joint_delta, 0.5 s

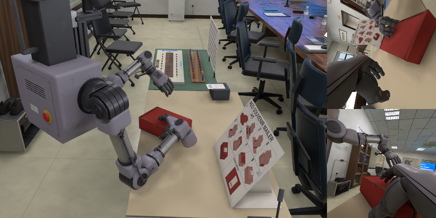R joints 8 3 102 75 -72 -38, 493 -50 843, 1 75 -66, 61 52 60, 85, tips 15 -3 124, 25 97 125, 5 97 125, -15 98 121, -39 97 106. L joints 55 -4 56 40 -90 -103, 713 113 916, 49 -11 -87, 23 97 0, 40, tips 15 -19 124, 23 -75 126, 5 -74 125, -13 -75 122, -34 -75 110. Torso joints 396. Base. Camera -505 -918 1664, 67 57 -47, 65 -76 1

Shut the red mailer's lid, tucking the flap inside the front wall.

R501497510484490531499t500500500i500499500m500500499r500496501l501494503 L498500504500498502501t500500500i500500500m500500500r500500499l500500500 B500500500
